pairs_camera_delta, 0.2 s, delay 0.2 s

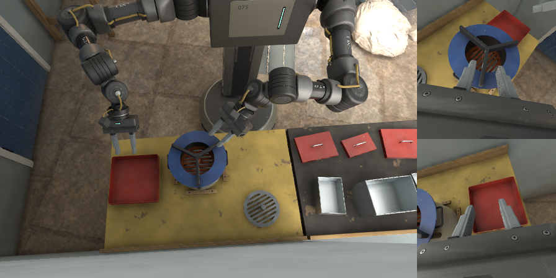R -287 39 921, 5 92 39, -100 5 1, 46. L 27 -3 897, -61 64 47, -56 -77 31, 38. Base. Camera 1065, -3 -35 -94

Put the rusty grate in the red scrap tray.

R: position x=+0 y=+0 z=+0 | L: position x=-22 y=+29 z=+34 rotation rx=+0.4 ry=-0.1 rz=+0.6 | base forward=+0 left=+0 turn_left=+0.0
